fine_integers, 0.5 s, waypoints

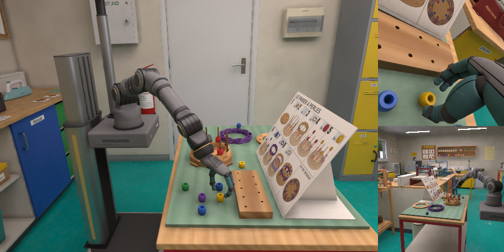R 479 -488 51, 0 0 -100, 77 -63 0, 35, tips 12 15 105, 20 63 106, 5 63 106. Base. Camera 438 -1157 495, -7 94 -33, 100 6 -3
47930,-48787,5061,28384,13423,-6,3526,1213,1544,10461,1991,6336,10562,546,6322,10591,0,0,0

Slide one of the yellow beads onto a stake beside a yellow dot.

47812,-48864,2837,28368,13424,37,3535,1220,1521,10461,1989,6345,10561,544,6327,10587,7,15,-1
